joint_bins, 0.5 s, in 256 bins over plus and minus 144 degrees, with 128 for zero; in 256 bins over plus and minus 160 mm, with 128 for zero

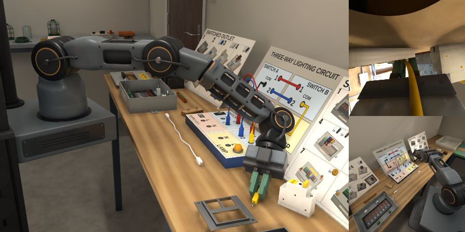R joints 50 79 45 -50 77 -57, 331 -535 22, -67 -36 -65, 48 -88 0, 11. Torso joints 564. Base. Camera -266 -1045 492, 54 77 -35, 82 -57 1

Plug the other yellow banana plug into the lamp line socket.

128 120 136 143 129 134 0 128 128 128 128
